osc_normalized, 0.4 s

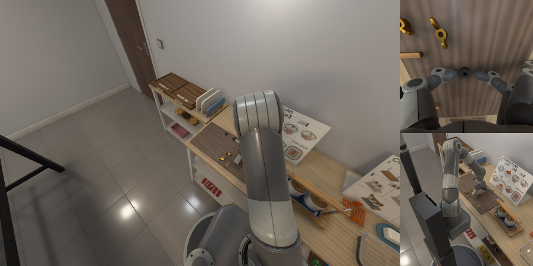R 514 197 17, 3 -1 -100, 98 -20 3, 34, tips 0 -30 158, 30 123 158, 0 28 160, -30 125 157. Base. Camera 3 198 836, 51 34 -79, 55 -83 0

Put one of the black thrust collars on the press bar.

[0.002, 0.000, -0.021, -0.003, 0.003, 0.001, 0.64, 0.000, 0.027, -0.001, 0.000, -0.007, 0.003, 0.000, -0.033, -0.001, 0.000, 0.000, 0.000, 0.000, 0.000, 0.000]
